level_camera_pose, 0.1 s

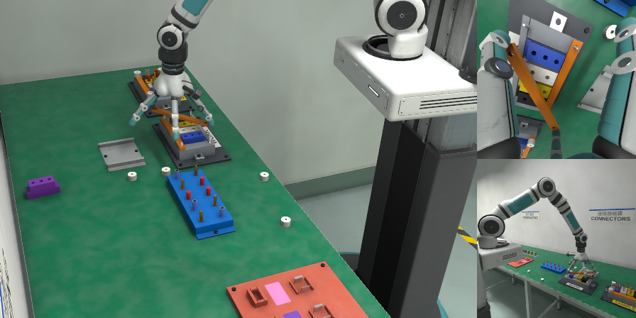R -153 800 1464, -2 100 1, -98 -2 17, 158, tips 0 -106 138, 112 -36 129, 69 95 129, -60 81 142, -112 -36 129. Base. Camera 884, 2 53 85, 100 -3 0
R462700616498600501402498517158t500500500i500500500m500500500r500500500l500500500 B500500500

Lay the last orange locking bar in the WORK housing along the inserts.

R468700619499600501414499551158t500505503r505488506
